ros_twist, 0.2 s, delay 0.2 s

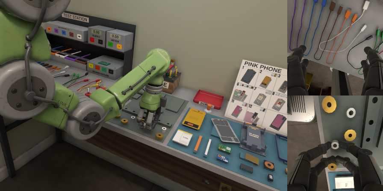R 466 -251 28, 0 0 -100, 100 9 0, 12, tips 18 -13 146, 18 14 146, -18 7 143, -18 -7 143. L 496 479 146, 0 0 -100, 50 -87 0, 126, tips 18 74 147, 18 -74 147, -18 -74 147, -18 74 147. Base. Camera -122 -545 498, 77 43 -46, 54 -84 11

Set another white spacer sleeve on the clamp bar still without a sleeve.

right_twist: {linear: {x: 0.013, y: 0.221, z: 0.149}, angular: {x: -0.01, y: -0.01, z: 0.03}}
right_gripper: {position: 0.000}
right_thumb: {thumb_x: 0.000, thumb_y: 0.000, thumb_z: 0.000}
right_index: {index_x: 0.000, index_y: 0.000, index_z: 0.000}
right_middle: {middle_x: 0.000, middle_y: 0.000, middle_z: 0.000}
right_ring: {ring_x: 0.000, ring_y: 0.000, ring_z: 0.000}
left_twist: {linear: {x: 0.000, y: 0.000, z: 0.000}, angular: {x: 0.00, y: 0.00, z: 0.00}}
left_gripper: {position: 0.126}
left_thumb: {thumb_x: 0.000, thumb_y: 0.000, thumb_z: 0.000}
left_index: {index_x: 0.000, index_y: 0.000, index_z: 0.000}
left_middle: {middle_x: 0.000, middle_y: 0.000, middle_z: 0.000}
left_ring: {ring_x: 0.000, ring_y: 0.000, ring_z: 0.000}
cmd_vel: {linear: {x: 0.000, y: 0.000}, angular: {z: 0.00}}
